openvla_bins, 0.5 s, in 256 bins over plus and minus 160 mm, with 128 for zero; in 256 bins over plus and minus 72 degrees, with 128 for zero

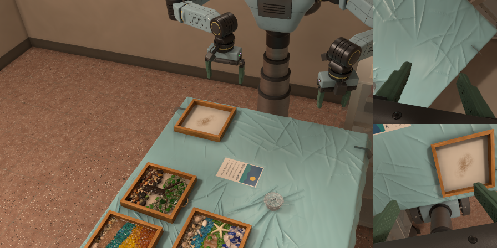R 140 -170 1494, 8 75 65, -91 -21 36, 110. L 477 -68 1355, 7 68 73, 100 -7 -3, 68. Camera 1124, -8 -75 -65

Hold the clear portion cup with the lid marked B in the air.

128 128 128 128 128 128 255 93 145 136 140 81 96 158
